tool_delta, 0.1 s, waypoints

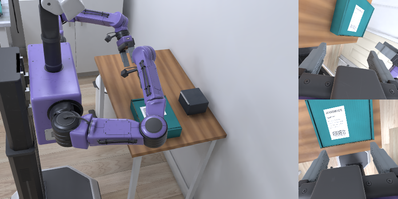R 111 932 1058, 18 98 6, 31 0 -95, 94. L 27 938 1282, 36 68 -64, 33 -73 -59, 94. Base. Camera 1151, 9 67 73, 99 -13 0

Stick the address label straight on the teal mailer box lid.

R500504487500500500501 L500500492504500500501 B500500500
